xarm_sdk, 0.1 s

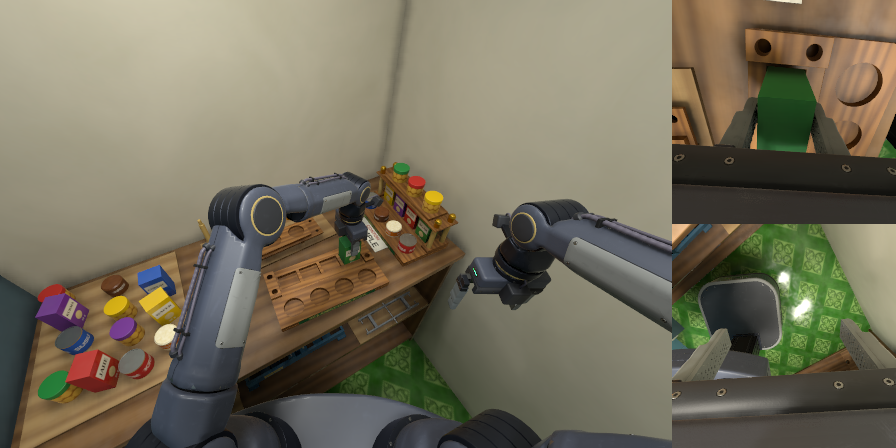R 310 -289 232, 0 0 -100, 0 -100 0, 110. L 576 -36 79, 0 0 -100, -90 -44 0, 49. Base. Head 1 46. Camera 53 0 726, 69 1 -73, 1 -100 0
right.set_servo_cartesian([310.0, -289.1, 232.3, -180.0, 0.1, 0.0])
right.set_gripper_position(850)
left.set_servo_cartesian([575.9, -35.5, 79.4, -179.8, -0.3, -63.9])
left.set_gripper_position(381)
base.move(0.0, 0.0, 0.0)
head.move(0.7, 46.5)

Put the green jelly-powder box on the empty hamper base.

right.set_servo_cartesian([310.0, -289.3, 232.3, -180.0, 0.0, 0.0])
left.set_servo_cartesian([575.9, -35.6, 79.5, -179.8, -0.4, -63.9])
left.set_gripper_position(420)
